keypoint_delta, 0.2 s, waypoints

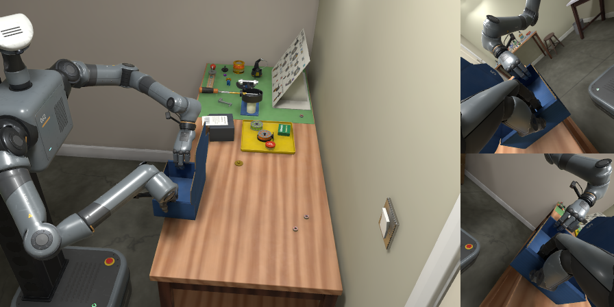R -197 1042 1052, 1 100 4, 4 -4 100, 4, tips 17 36 123, 24 57 124, 6 56 123, -14 43 57. L -165 1021 1268, 0 100 -4, 15 4 99, 10, tips 17 -33 124, 25 -59 125, 6 -60 125, -13 -41 66. Base. Camera 1893, 2 61 80, 100 -3 0

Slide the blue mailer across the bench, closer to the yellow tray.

R500505499499500503498501494t502512495i499493497m500496497r500499500 L501516499499500495501501506t500497498i500503499m500502499r500500500
